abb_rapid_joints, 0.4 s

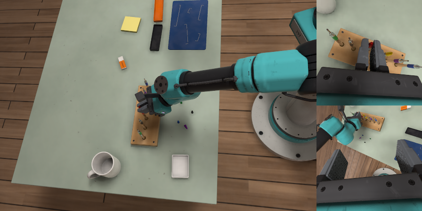R joints -18 5 106 -16 30 -161, 588 -209 1261, 64 32 -70, 16 -94 -30, 94. L joints -15 55 73 92 -18 77, 827 21 936, 79 -10 -60, -12 -99 0, 8. Camera 731 385 1783, 5 -39 -92, -96 25 -15
T_ROB_R: MoveAbsJ [-18.1,5.2,106.4,-15.7,30.3,-161.0], vmax, fine, tool0;
T_ROB_R: g_MoveTo 94.0;
T_ROB_L: MoveAbsJ [-14.6,55.3,73.0,91.7,-17.9,77.2], vmax, fine, tool0;
T_ROB_L: g_MoveTo 7.6;

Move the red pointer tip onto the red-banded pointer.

T_ROB_L: MoveAbsJ [-14.6,55.8,73.1,90.1,-17.9,79.0], vmax, fine, tool0;
T_ROB_L: g_MoveTo 0.0;
